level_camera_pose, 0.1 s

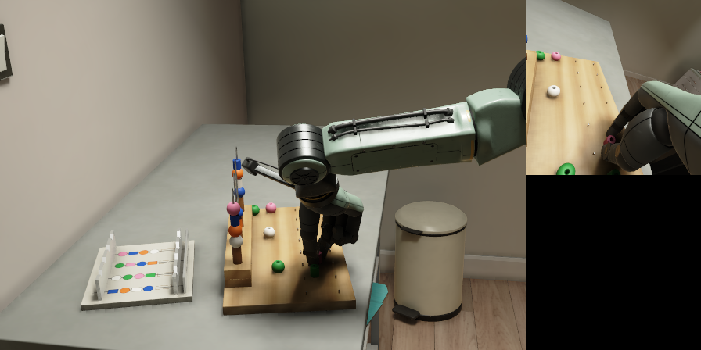R 69 531 1028, -14 98 10, 62 0 79, 2, tips 19 40 149, 22 69 150, 8 53 88, -13 49 78. Camera 567, -2 35 94, 100 5 0
R517633507486598510562500579002t500500500i500500500m500500500r500500500

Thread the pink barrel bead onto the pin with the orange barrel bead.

R517633507486598510562500579000t502511497i502490496m500500496r500500497
